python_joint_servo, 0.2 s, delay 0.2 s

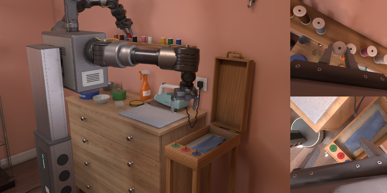R joints 90 71 -100 116 -66 1 71, 442 -395 1007, 13 25 -96, 89 -45 0, 110. L joints 137 31 -123 90 -72 2 -16, 663 345 1341, 59 21 -78, 34 -94 1, 33. Torso joints 838. Base. Camera -650 -1398 1519, 61 74 -29, 76 -64 -2
right.servo_j([1.573, 1.241, -1.742, 2.031, -1.146, 0.016, 1.247])
right.gripper.move(0.110)
left.servo_j([2.385, 0.547, -2.145, 1.571, -1.263, 0.032, -0.288])
left.gripper.move(0.033)
torso.move(0.838)
base.move(0.000, 0.000, 0.000)

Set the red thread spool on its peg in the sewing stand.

right.servo_j([1.575, 1.243, -1.741, 2.037, -1.147, 0.014, 1.251])
left.servo_j([2.415, 0.576, -2.130, 1.654, -1.291, 0.026, -0.244])
left.gripper.move(0.023)
